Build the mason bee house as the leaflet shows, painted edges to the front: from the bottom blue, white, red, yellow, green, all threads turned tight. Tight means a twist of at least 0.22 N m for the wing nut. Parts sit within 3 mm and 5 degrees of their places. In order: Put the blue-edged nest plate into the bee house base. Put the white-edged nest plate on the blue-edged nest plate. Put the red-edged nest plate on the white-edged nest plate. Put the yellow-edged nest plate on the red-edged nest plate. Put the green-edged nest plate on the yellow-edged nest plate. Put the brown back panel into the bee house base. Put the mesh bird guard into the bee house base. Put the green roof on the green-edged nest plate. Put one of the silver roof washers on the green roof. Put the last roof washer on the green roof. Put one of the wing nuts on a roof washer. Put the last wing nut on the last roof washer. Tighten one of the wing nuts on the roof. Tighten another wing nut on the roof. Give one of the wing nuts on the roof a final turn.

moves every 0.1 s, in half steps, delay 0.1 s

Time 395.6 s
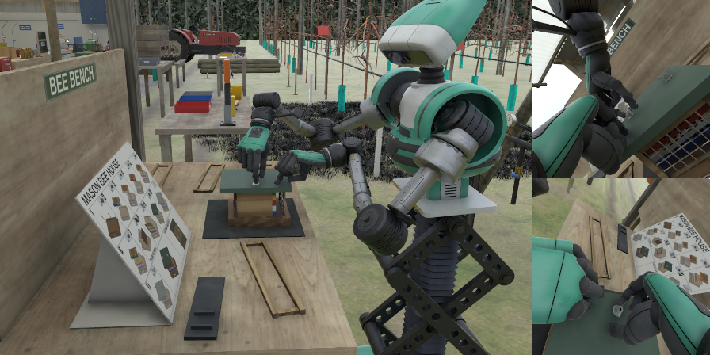C518 R491600576501600500466500406019t515523625i516570625m506543574r490540566l479539559e545589656 L508604574438574475577564498000t521456580i517449625m506456575r490460566l477462560e562609503

R488502534 Li500504498
R501502535i499499500 Li500504498
R512502529i499497500 Li500504498
R522502520i499494500 Li500504498
R527502507i500491499e512500522 Li500504498
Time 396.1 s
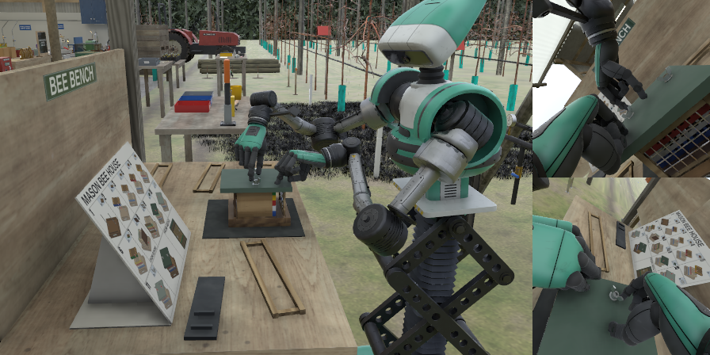C518 R491601583500600500465500406024t515523625i514580626m506543574r490540566l479539559e548589662 L508604574438574476577564498000t521456580i517449625m506456575r490460566l477462560e562609503

R528502495i501489499
R527502481i502490499
R522502473i502491499 L497514497
R511502468
R499502467
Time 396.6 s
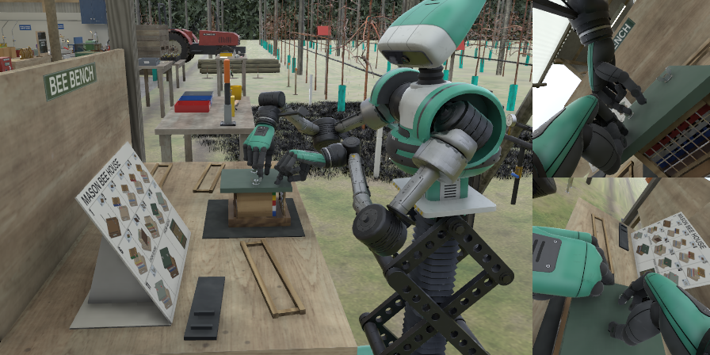C518 R497601580500600500465500406017t515522625i515566624m506543574r490540566l479539559e548590662 L508604574438574475577564498000t521456580i517449625m506456575r490460566l477462560e562609503

R486502472i500503501
R477502482i499505501
R470502494i499507501
R467502506i499508501 Li500503498
R473502517i499508501
